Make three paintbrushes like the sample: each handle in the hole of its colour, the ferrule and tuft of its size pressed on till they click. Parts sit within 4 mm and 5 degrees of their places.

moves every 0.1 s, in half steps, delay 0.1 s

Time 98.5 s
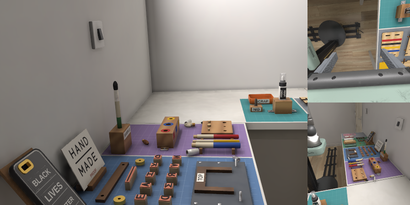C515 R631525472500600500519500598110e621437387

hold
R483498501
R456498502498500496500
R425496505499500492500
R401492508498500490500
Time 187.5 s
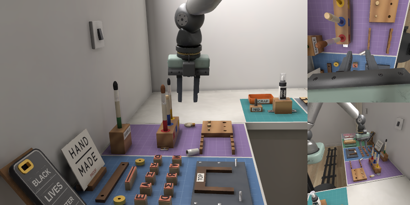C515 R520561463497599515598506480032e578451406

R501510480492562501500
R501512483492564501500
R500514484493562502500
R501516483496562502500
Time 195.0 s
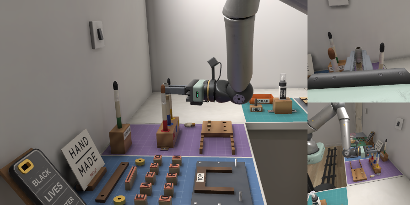C515 R504556490405496532532500595016e558477431

hold
hold
hold
R501504498
R500506497
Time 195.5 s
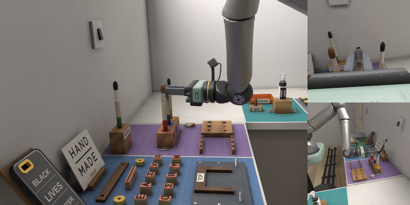C515 R504557490405496532532500595016e558477431

R501510498
R500510500
R500510500
R500510500
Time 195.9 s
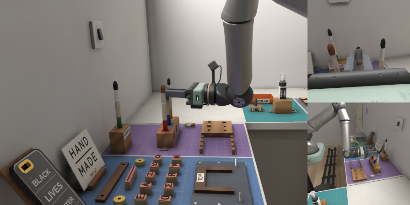C515 R504559490405497532532500595016e557479432

R500508500
hold
hold
R500506500
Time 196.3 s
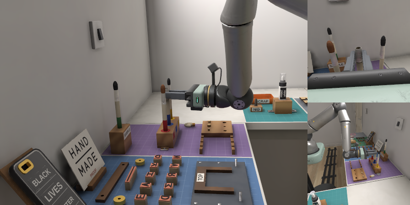C515 R504560490405496532532500595016e556480432

R500510500
R500514500
R500516500
R500518500
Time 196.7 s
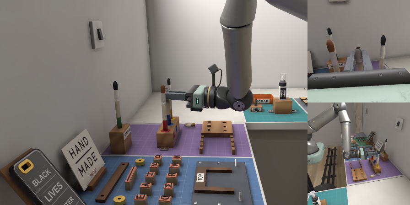C515 R504560490405494532532500595016e555482433

hold
hold
hold
R500510500
R501504498497500495511
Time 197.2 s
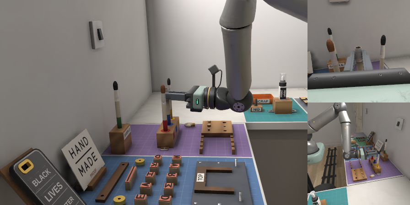C515 R504560490405494532532500595016e555482433

hold
R500502500
hold
hold
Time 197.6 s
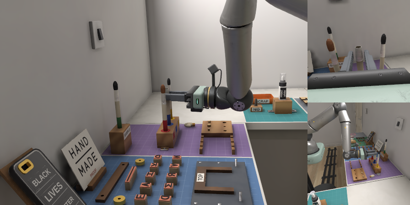C515 R504561490405496532532500595027e556481433

hold
hold
hold
hold
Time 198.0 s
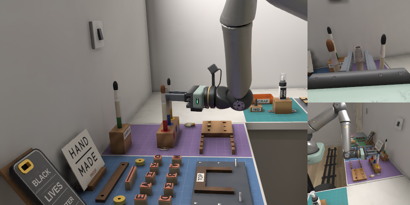C515 R504561490405497532532500595027e556481433

hold
R510496498
R521494494500500497500
R538490495499492486500
R548488499495486472500
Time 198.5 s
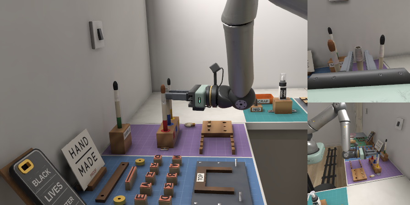C515 R507560489405499531531500595027e558477432

R546490510492482459500
R537496518490480450500e544442479
R531504526491484445500e536450476
R527508530494488442500e529460478
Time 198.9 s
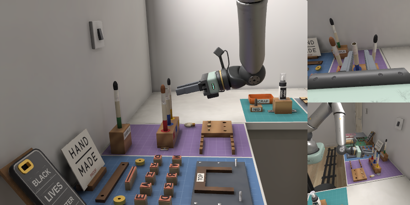C515 R517558492407531517518498598027e567465429

R523512535494490442500e520474480
R519516537494492442500e504490483
R517520538493496440500e486508486
R515526538493498440500e468526489
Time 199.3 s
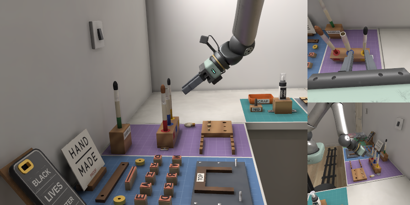C515 R521561499428569509510497599027e568463425

R512534539495500441500e451550493
R509540539495502441500e439570498
R509550536492504441500e433588509
R507558532491504443500
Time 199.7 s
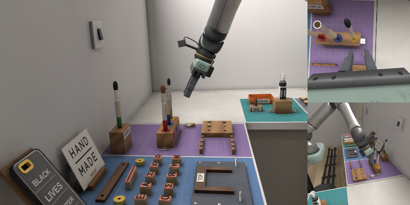C515 R524568508465594505509498600027e556477425

R505568525493504450500
R503568515495502462500
R502554507497500479500
R500536503498500493500
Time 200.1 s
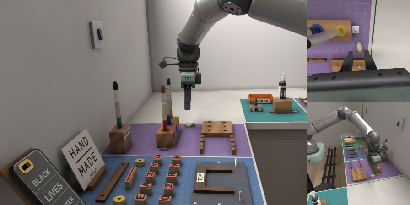C515 R525583513499600501510500599027e547496430

R500518500
R500506500500500500500
hold
hold
